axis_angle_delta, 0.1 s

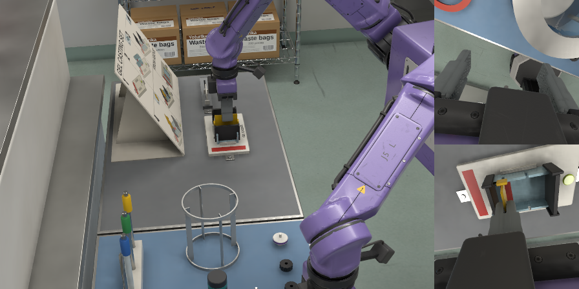R 400 -479 81, 0 0 -100, -23 -97 0, 2. L 521 388 225, 0 0 -100, 0 -100 0, 94. Base. Camera 851 1001 1046, -23 -79 -56, -95 30 -4

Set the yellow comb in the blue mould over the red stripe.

right position: 0.0 0.0 -1.4; rotation: -0.17 -0.62 -0.76 0.1; gripper: 0.0
left position: 0.0 0.0 0.0
base: 0.0 0.0 0.0
